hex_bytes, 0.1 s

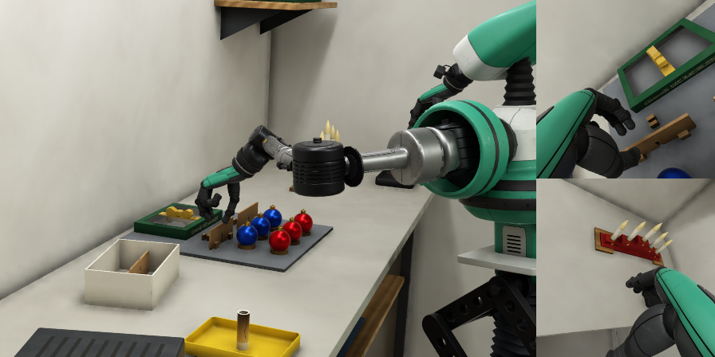R 448 372 2211, 0 100 0, -65 0 76, 96, tips 15 -12 123, 21 106 124, 4 106 125, -13 107 122, -28 104 102. L -94 530 1837, -6 100 2, 94 7 -34, 23, tips 15 -28 124, 24 -66 125, 7 -66 126, -10 -40 66, -21 -39 60. Base. Camera 609, 1 23 97, 100 -4 0

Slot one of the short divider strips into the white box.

800800800800800800000800800800800800800800800800800800800800800800802803829800800800C728007E680080081A8008008307F9800800800800800800800800800
